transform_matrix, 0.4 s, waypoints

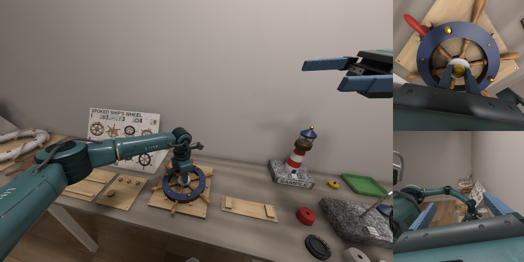R 373 -246 486, 19 98 -7, 97 -18 13, 110. L 514 43 48, 0 0 -100, -94 -34 0, 28. Base. Camera 119 -2 516, 86 -2 -51, -2 -100 0
right matrix: -0.116 0.974 0.194 0.373 0.093 -0.184 0.979 -0.246 0.989 0.131 -0.069 0.486; gripper: 0.110
left matrix: 0.339 -0.941 -0.002 0.514 -0.941 -0.339 -0.001 0.043 0.000 0.002 -1.000 0.048; gripper: 0.028
base: 0.000 0.000 0.000

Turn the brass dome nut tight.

right matrix: -0.116 0.974 0.194 0.374 0.093 -0.184 0.979 -0.246 0.989 0.131 -0.069 0.485
left matrix: -0.513 -0.858 -0.002 0.514 -0.858 0.513 0.001 0.043 0.000 0.002 -1.000 0.048; gripper: 0.000
